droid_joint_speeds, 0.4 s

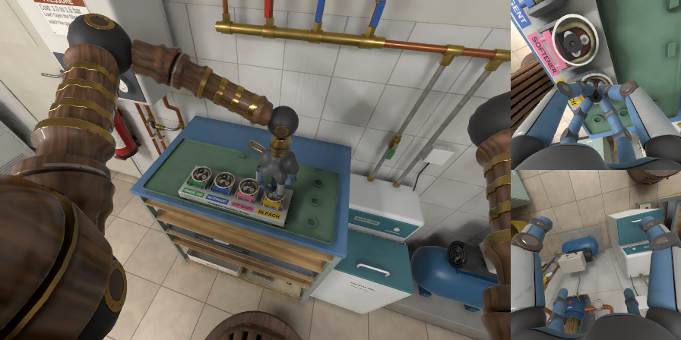R joints 1 96 83 95 -96 -96 -130, 516 -706 259, 0 0 -100, 84 54 0, 195, tips 0 -110 179, 109 0 179, 0 109 179, -109 0 179. L joints 36 106 -110 120 -85 65 105, 567 102 96, 0 0 -100, 90 43 0, 20, tips 0 18 178, 19 0 178, 0 -21 178, -20 1 179. Torso joints 348. Base. Camera 113 24 710, 63 21 -75, 32 -95 0

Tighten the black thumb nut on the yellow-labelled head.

[0.00, 0.00, 0.00, 0.00, 0.00, 0.00, 0.00, 0.00, 0.000, 0.000, 0.000, 0.000, 0.000, 0.000, 0.000, 0.000, 0.000, 0.000, 0.000, 0.000, 0.02, -0.05, 0.04, 0.01, -0.05, 0.05, -1.80, 0.99, 0.000, -0.027, -0.015, -0.034, -0.002, -0.024, 0.001, 0.034, -0.022, 0.039, -0.003, -0.024, 0.000, 0.000, 0.000, 0.000]
